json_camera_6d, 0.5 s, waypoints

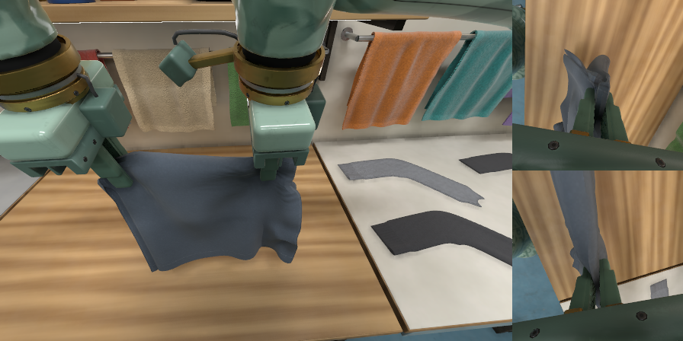R 15 -4 275, -1 59 81, -9 -80 59, 7. L -176 4 266, -2 60 80, -9 -80 59, 9. Base. Head 0 42. Camera 455, 0 -74 -67
{"right": {"position": [0.015, -0.004, 0.275], "rotation": [-0.996, 0.067, -0.067, -0.094, -0.802, 0.589], "gripper": 0.007}, "left": {"position": [-0.176, 0.004, 0.266], "rotation": [-0.996, 0.062, -0.066, -0.089, -0.801, 0.592], "gripper": 0.009}, "base": [0.000, 0.000, 0.000], "head": [0.000, 0.734]}

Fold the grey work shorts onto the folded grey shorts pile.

{"right": {"position": [0.015, -0.044, 0.235], "rotation": [-0.996, 0.066, -0.066, -0.093, -0.800, 0.593], "gripper": 0.004}, "left": {"position": [-0.176, -0.036, 0.227], "rotation": [-0.996, 0.060, -0.067, -0.089, -0.798, 0.596], "gripper": 0.006}, "base": [0.000, 0.000, 0.000], "head": [0.000, 0.734]}
